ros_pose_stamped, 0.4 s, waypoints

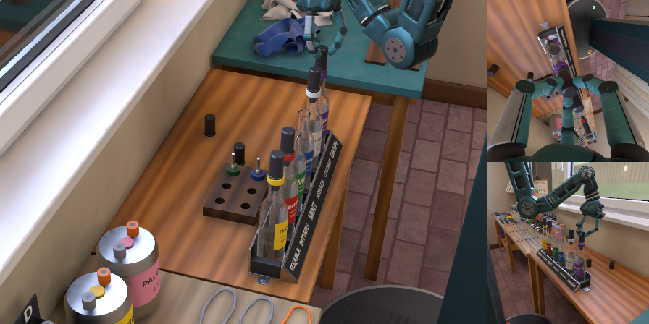R 355 -106 286, -23 18 -96, -77 57 30, 21, tips 0 -17 151, 16 9 152, -18 10 151. Base. Camera -208 1405 1174, 36 -71 -60, -88 -46 3
pose: {position: {x: 0.3546, y: -0.1055, z: 0.2861}, orientation: {x: 0.444, y: -0.883, z: -0.134, w: 0.065}}
gripper: {position: 0.0210}
thumb: {thumb_x: 0.0000, thumb_y: -0.0174, thumb_z: 0.1509}
index: {index_x: 0.0159, index_y: 0.0092, index_z: 0.1516}
middle: {middle_x: -0.0179, middle_y: 0.0103, middle_z: 0.1513}
base: {forward: 0.0000, left: 0.0000, turn_left: 0.000}

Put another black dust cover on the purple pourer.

pose: {position: {x: 0.3547, y: -0.1056, z: 0.2756}, orientation: {x: 0.448, y: -0.883, z: -0.127, w: 0.060}}
gripper: {position: 0.0069}
thumb: {thumb_x: 0.0000, thumb_y: -0.0054, thumb_z: 0.1453}
index: {index_x: -0.0026, index_y: 0.0012, index_z: 0.1410}
middle: {middle_x: 0.0006, middle_y: 0.0013, middle_z: 0.1413}
base: {forward: 0.0003, left: 0.0000, turn_left: 0.000}
